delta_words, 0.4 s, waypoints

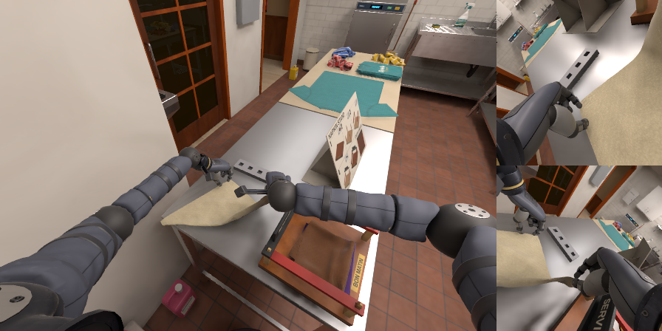R 74 551 416, 1 99 17, 7 -17 98, 0, tips 16 41 124, 17 55 125, 7 45 63, -10 43 56, -22 41 51. L -104 662 566, 3 100 2, -80 4 -60, 14, tips 15 -27 124, 16 -68 125, 6 -44 71, -10 -41 63, -22 -39 57. Base. Head 14 45. Camera 689, 0 71 71, 100 0 0

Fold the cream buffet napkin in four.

R right 0t501513495i501487495m500500500r500500500l501500501 L right 6 up 6 away 4 tipleft 1 open 2t500502500i500499500m500501503r500500503l500500502 B500500500
